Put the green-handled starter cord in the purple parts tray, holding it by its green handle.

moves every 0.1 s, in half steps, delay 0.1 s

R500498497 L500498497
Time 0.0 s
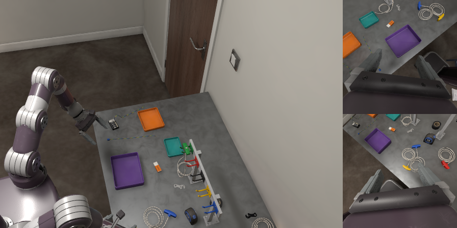C550 R471836386527574561591500460094e446725346 L435848500561575475450513414094e394741488

L509496495500498500500
L524494489498494499500
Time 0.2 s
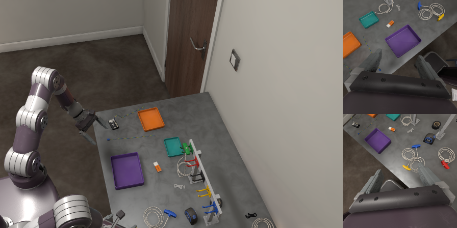C550 R471836386527574561591500459094e446725346 L435848500561575475450513414094e394741488

L550490484498488496500
L575488478497484495500
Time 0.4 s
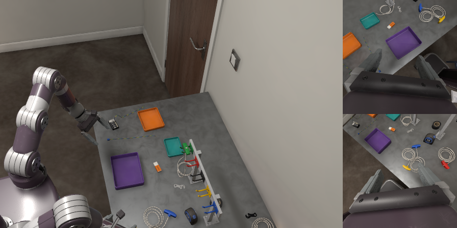C550 R471836386527574561591500460094e446725346 L439847499562575476453512413094e395741487

L592484472495480493500
L599484470496478492500
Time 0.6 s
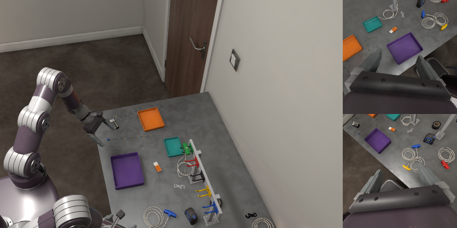C550 R471836386527574561591500459094e446725346 L448846497565573479458512410094e400740485

L602484470496476492500
L604482471495476491497
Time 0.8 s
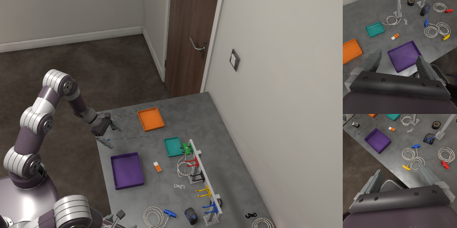C550 R472836386527574561591500460094e446725346 L459845494568571484466511407094e406740482

L604480471495476491500
L604482471495476491500
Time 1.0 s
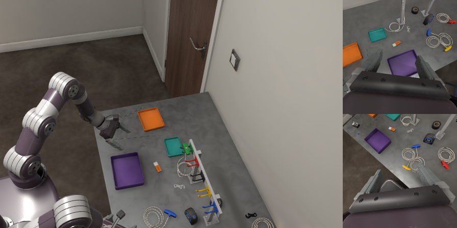C550 R472836386527574561591500460094e446725346 L470843491572569488475510404091e413739478

L604482471496476492500
L604482471496476492500
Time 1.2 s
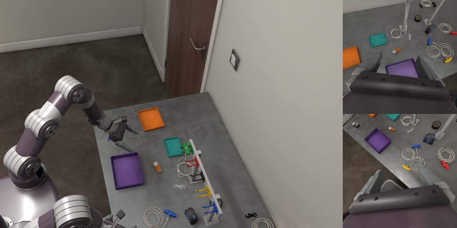C550 R472836386527574561591500459094e446725346 L481842488574567493483508402091e420739473

L604482471495476491500
L604482471495476491497
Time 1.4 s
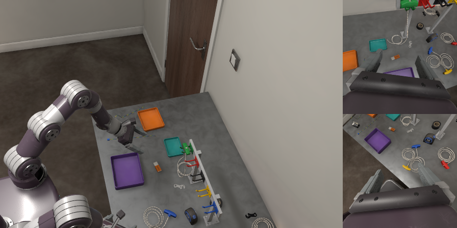C550 R472836386527574561591500459094e445725346 L492840485576565498492507401091e426740468

L604482471496476492500
L604480471496476492500
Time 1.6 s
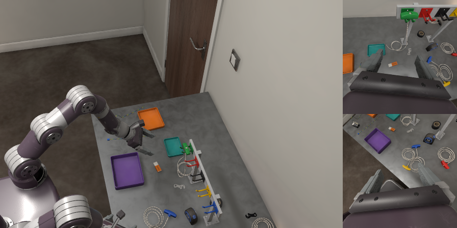C550 R472836386527574561591500459094e445725346 L503839483578563504501505400088e431741463

L600482473496476492500
L594482473496476492500
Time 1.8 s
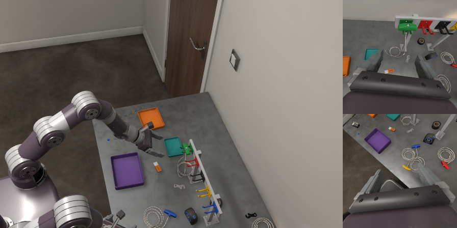C550 R472836386527574561591500459094e445725346 L514837480579561509509503400088e436743457

L576486477496482492500
L554488485498488493500
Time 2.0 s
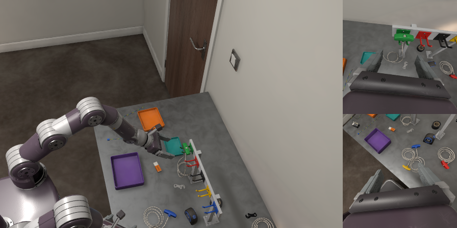C550 R472836386527574561591500459094e445725346 L524836477579559515517501401088e441745452

L530492491498492496500
hold
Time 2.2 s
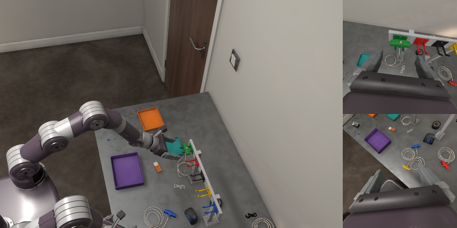C550 R472836386527574561591500460094e445725346 L529835476580558517521500402088e443747450

hold
L498496499
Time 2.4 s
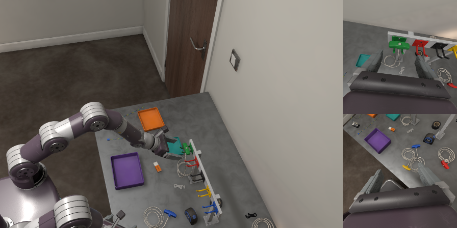C550 R472836386527574561591500460094e445725346 L529835476580558517522500402088e444747449

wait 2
L498494499
hold
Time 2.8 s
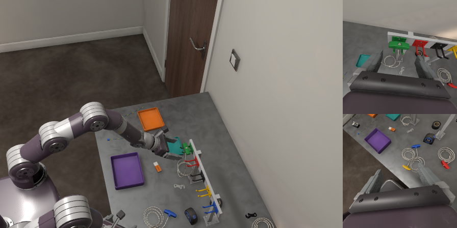C550 R472836386527574561591500460094e445725346 L529835476580557518522500402088e444747449

hold
L498500499500500500497
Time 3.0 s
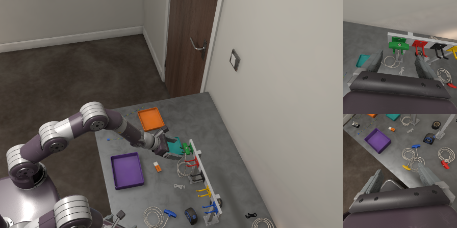C550 R472836386527574561591500460094e445725346 L529834476580557518522500402088e444747449

L506502502500500500497
L516506505
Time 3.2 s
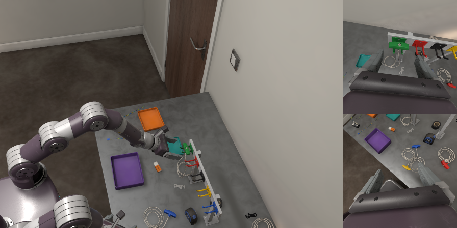C550 R472836386527574561591500460094e445725346 L529835476580557518522500402085e444747449

L526510509
L534514512
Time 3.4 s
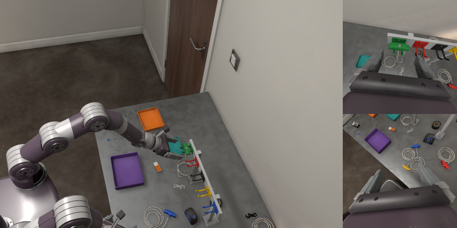C550 R472836386527574561591500460094e445725346 L531835476580557517522500402085e445749449

L537514515501502498500
L535514513
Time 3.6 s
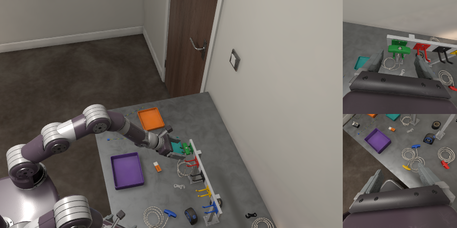C550 R472836386527574561591500460094e445725346 L535837478580558517522500402085e446752449

L528512510
L519506508
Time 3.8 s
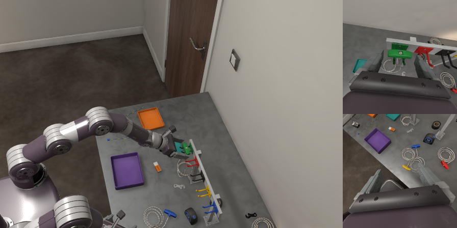C550 R472836386527574561591500460094e445725346 L539839479580557517521500402085e448756450

L507502504
L502498501
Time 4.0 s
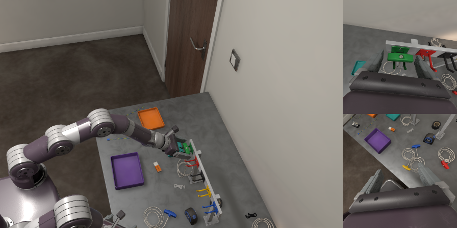C550 R472836386527574561591500460094e445725346 L541840480580557517521500402085e449759451

hold
L498496499500500500465
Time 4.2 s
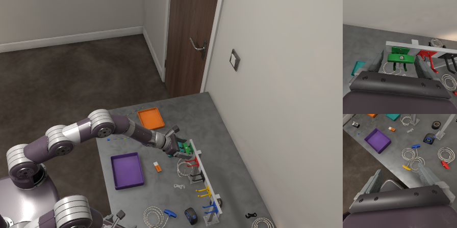C550 R472836386527574561591500460094e445725346 L542840480580557517521500402085e449760451

hold
L498498499
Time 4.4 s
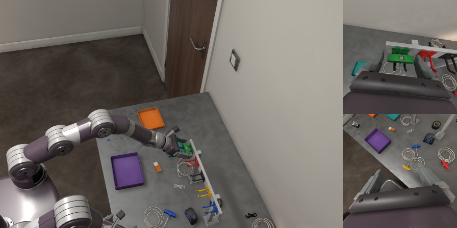C550 R472836386527574561591500460094e445725345 L542840480580557517521500402067e449760451

hold
hold
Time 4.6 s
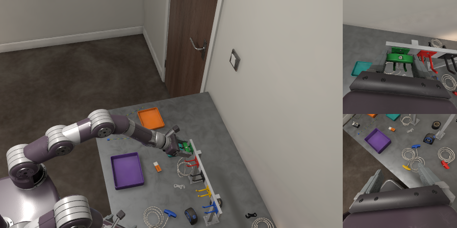C550 R472836386527574561591500460094e445725345 L542840480580557517521500402064e449760451

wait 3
L497498497
hold
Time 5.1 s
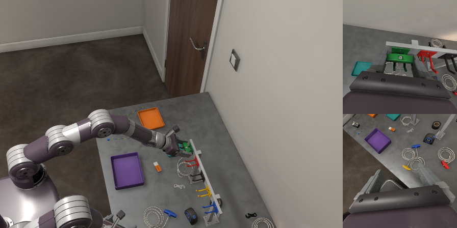C550 R472836386527574561591500460094e445725345 L542840480580557517521500402064e449760451

hold
hold
R498492499e502494501 L498492499e502494501
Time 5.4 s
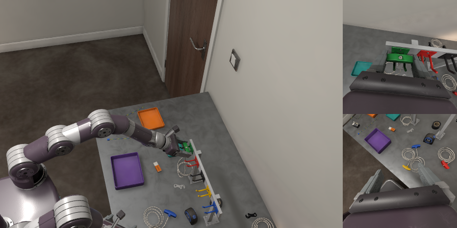C550 R472836386527574561591500460094e445725345 L542840480580557517521500402064e449760451

R498478499e502480501 L498478499e502480501
R496464499e503466500 L497462500e502466501
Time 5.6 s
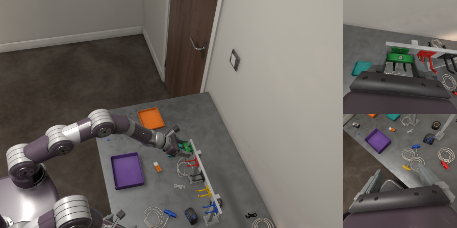C550 R472835386527574561591500460094e445724345 L542839480580557517521500402064e449759451

R496452499e502454501 L496450499e500454500
R498442499e498444499 L497440497e498446499
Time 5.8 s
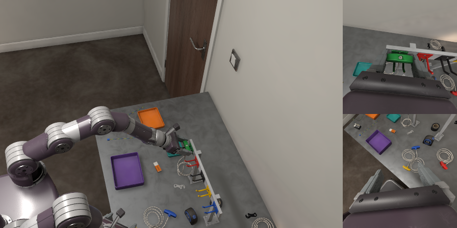C550 R471831386527574561591500460094e445721345 L542835480580557517521500402064e449755451

R498438499e494442498 L497438497e498446499
R498444499e496448499 L498442499e498450499
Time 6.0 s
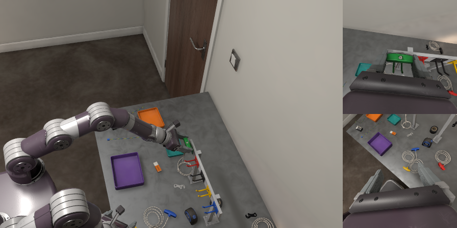C550 R472824386527574561591500459094e445715345 L542828480580557517521500402064e449749451

R498452499e500456500 L498452499e500456500
R498456499e504458501 L498454499e502458501
